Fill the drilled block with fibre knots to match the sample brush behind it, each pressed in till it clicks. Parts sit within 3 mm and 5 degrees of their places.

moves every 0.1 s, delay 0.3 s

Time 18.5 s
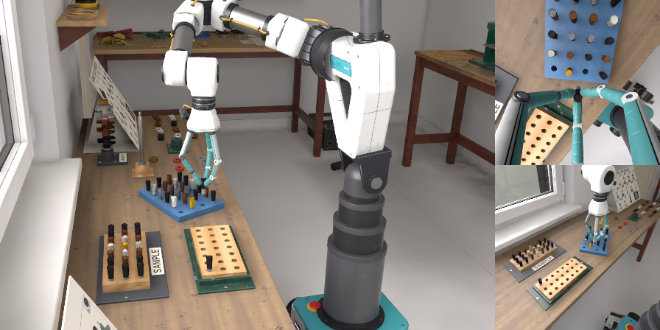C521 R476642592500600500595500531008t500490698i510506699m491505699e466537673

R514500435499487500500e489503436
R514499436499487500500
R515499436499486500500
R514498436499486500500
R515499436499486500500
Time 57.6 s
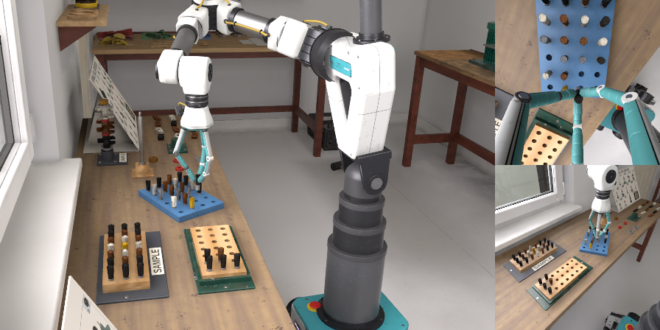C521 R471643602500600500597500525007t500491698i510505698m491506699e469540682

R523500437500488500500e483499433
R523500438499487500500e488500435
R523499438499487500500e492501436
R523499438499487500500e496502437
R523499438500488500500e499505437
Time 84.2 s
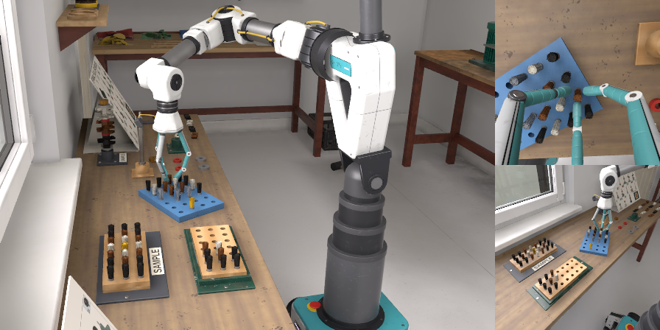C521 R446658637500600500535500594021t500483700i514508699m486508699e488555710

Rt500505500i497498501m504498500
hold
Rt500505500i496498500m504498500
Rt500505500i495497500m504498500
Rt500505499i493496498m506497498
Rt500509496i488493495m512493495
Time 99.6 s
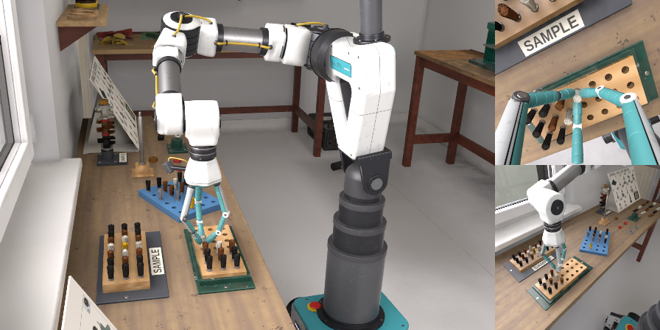C521 R479656541500600500568500573008t500489698i508505699m491505699e459551622

Rt500499500i501501500m499501500
Rt500498500i501501500m499501500
Rt500498500i502501500m498501500
Rt500497500i502501500m498501500
Rt500498500i504502500m498501500
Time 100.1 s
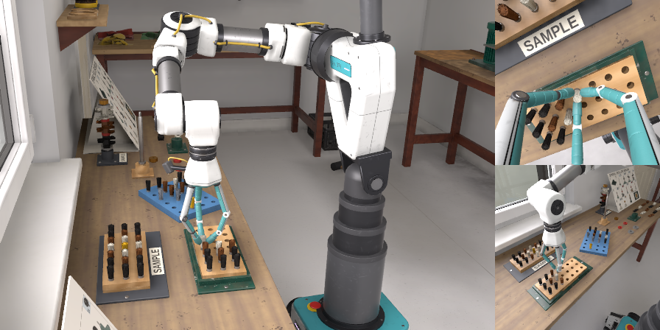C521 R479656541500600500568500573012t500487698i510506699m489506699e459551622

Rt500498500m498501500
Rt500499501
R501498499t500498501m499501500
R501491499i501500500
R501483501
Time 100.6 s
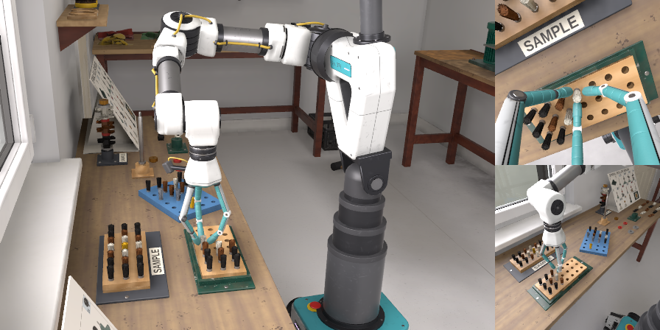C521 R479656541500600500568500573020t500484699i514508699m486508699e459551622

R499474509
R497471520e500480523
R493477537
R491487551
R489496561501501500500
R488499564
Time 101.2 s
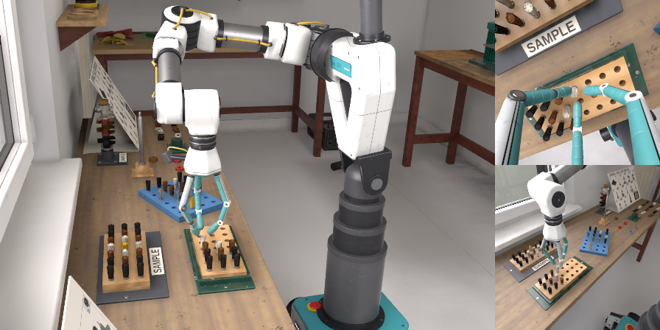C521 R478647545500600500568501573021t500483699i515508699m485508699e459544629

R488499564
R488499564501501500500e511498567
R488500564
R488501562
R489505556501501500500
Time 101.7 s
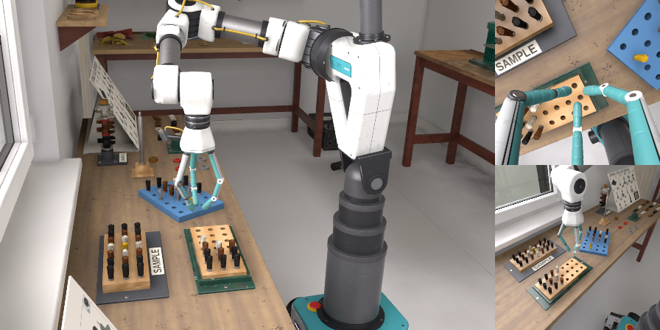C521 R472646571499600500569501572021t500483699i515508699m485508699e460543657

R491509547
R495513532
R498514517
R500510506
hold
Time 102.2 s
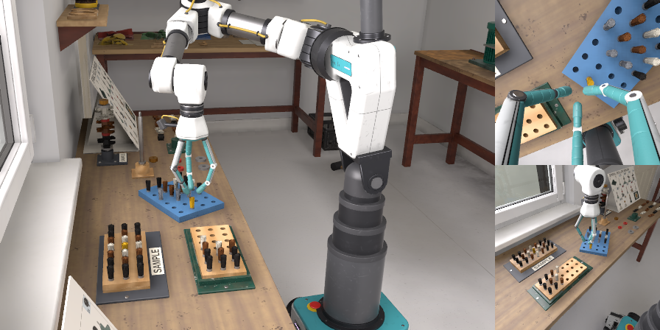C521 R467648596500600500570500571021t500483699i515508699m485508699e467545680

R501501500500501500500
R501499499
hold
hold
hold
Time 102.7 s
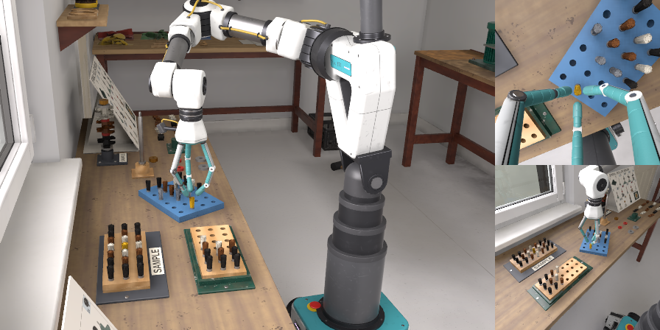C521 R467651599500600500570500571021t500483699i515508699m485508699e468547681

R501503500
R501507500
R501511500e499504500
R501512499e498504498
R501512499
R501511499
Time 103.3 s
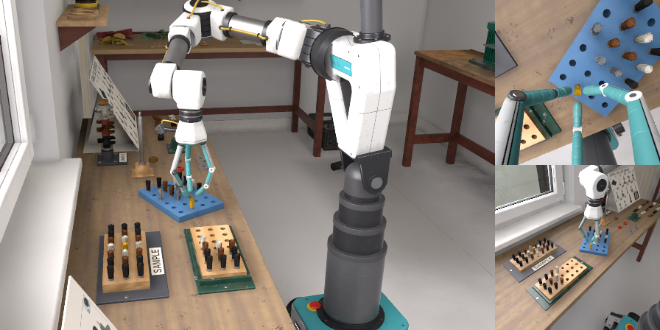C521 R467653599500600500571500571021t500483699i515508699m485508699e467548681

hold
hold
hold
hold
Rt500505500i496498500m503498500
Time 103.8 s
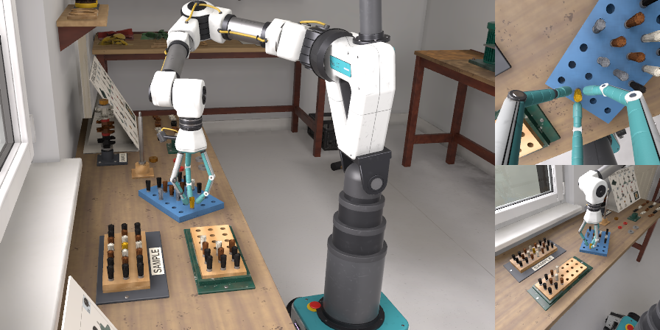C521 R466658599500600500571500571021t500483699i515508699m485508699e467549680

hold
Rt500505500i496498500m503498500
Rt500504500i496498500m504498500
Ri496498500
Rt500501500i499500500m500500501
Rt500505498i494496497m506497497
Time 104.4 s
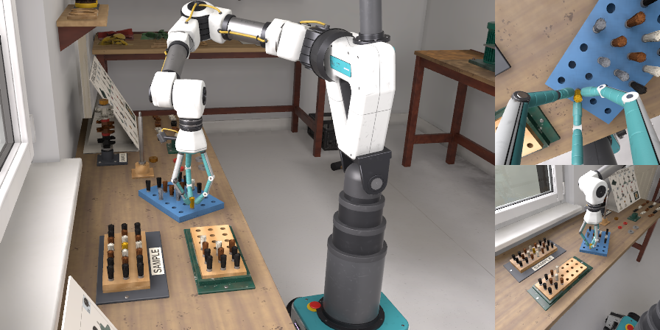C521 R466658599500600500571500571012t500488700i511506699m489506699e467549680

Rt500510496i487492494m513493494
Rt500513494i483490492m517490492
hold
R501494499
R501486499t500511496
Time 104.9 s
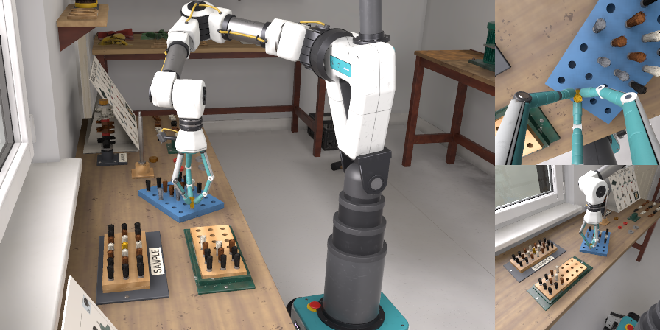C521 R466658599500600500571500571008t500491699i509505699m490506699e467549680

R502472496
R504459490
R509457476e497480485
R515468458e488482464
R521482443e482486445
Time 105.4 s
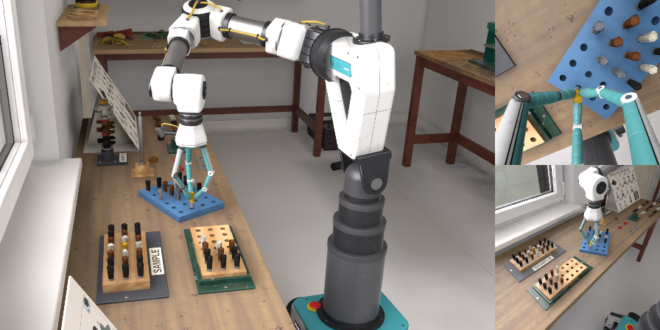C521 R467650598500600500571500571007t500491698i509506699m490506699e467546681

R523492435e481493434
R525496433e484497431
R525500433e488500430
R524500433
R524501434
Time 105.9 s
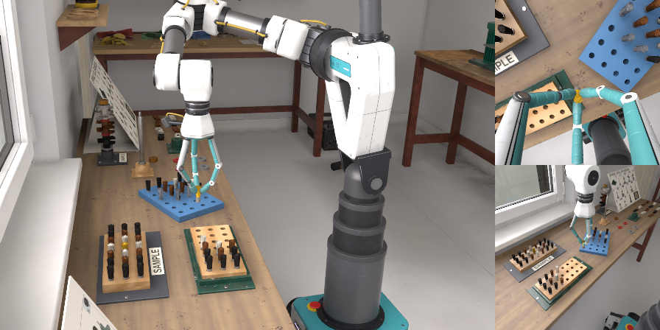C521 R475642576500600501571500571007t500491698i509506699m490506699e461540657

R523506438
R520513446
R515519460
R509520477
R504517490
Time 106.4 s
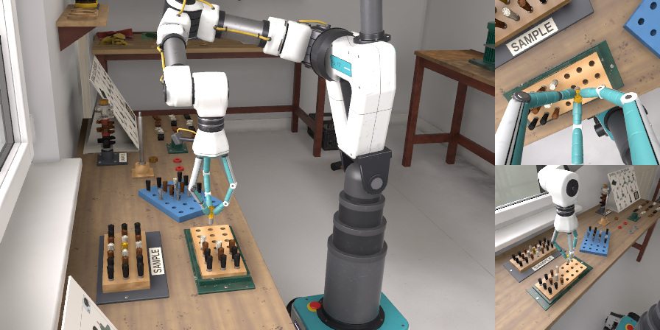C521 R484644549500600501571499571007t500491698i509506699m490506699e459542628

hold
Rt500511497i485490493m517491493
R501500500
hold
hold
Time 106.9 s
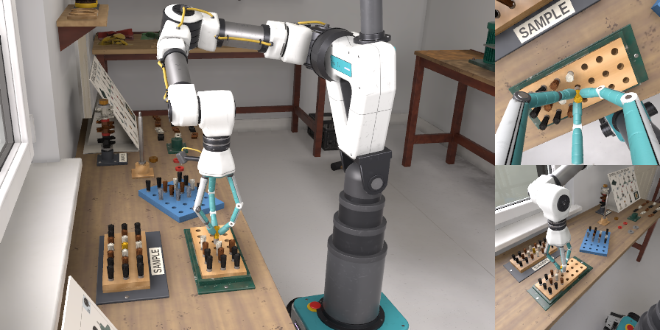C521 R486650543500600500571500571007t500491698i509505699m490506699e460546621

hold
R501502499
R502506499
R502509499
R501511500
R501510500
